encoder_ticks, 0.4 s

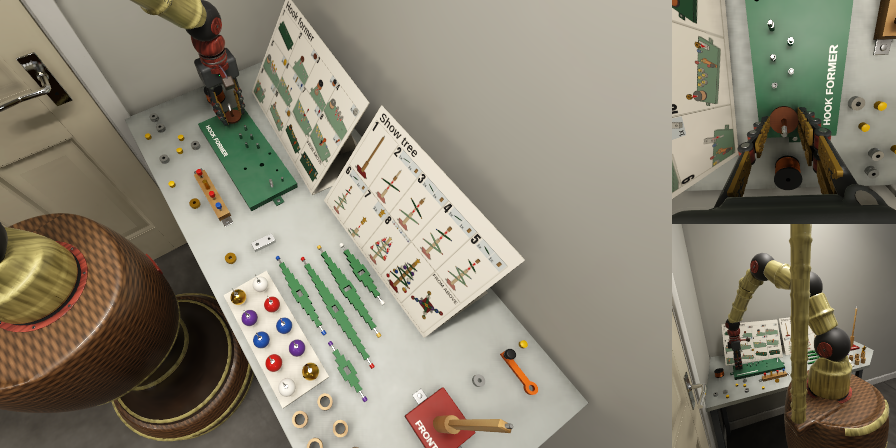R joints -20 30 29 82 0 39 -60, 611 217 50, 0 0 -100, -99 17 0, 45. Torso joints 244. Base. Camera 289 -555 877, 32 33 -89, 73 -68 1
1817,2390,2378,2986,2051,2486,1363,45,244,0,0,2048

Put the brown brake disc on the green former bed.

1816,2396,2380,2982,2048,2482,1366,35,244,0,0,2048
